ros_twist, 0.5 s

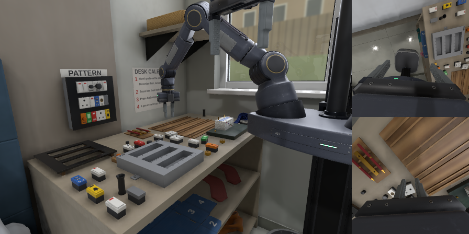R 261 -624 885, 0 0 -100, -97 24 0, 25. L 444 -34 1147, 0 0 -100, 0 -100 0, 110. Base. Camera 777 249 1093, -53 -82 -21, -84 54 -3

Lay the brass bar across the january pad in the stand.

right_twist: {linear: {x: 0.184, y: -0.108, z: -0.023}, angular: {x: 0.00, y: 0.00, z: 0.71}}
right_gripper: {position: 0.025}
left_twist: {linear: {x: 0.000, y: 0.000, z: 0.000}, angular: {x: 0.00, y: 0.00, z: 0.00}}
left_gripper: {position: 0.110}
cmd_vel: {linear: {x: 0.000, y: 0.000}, angular: {z: 0.000}}
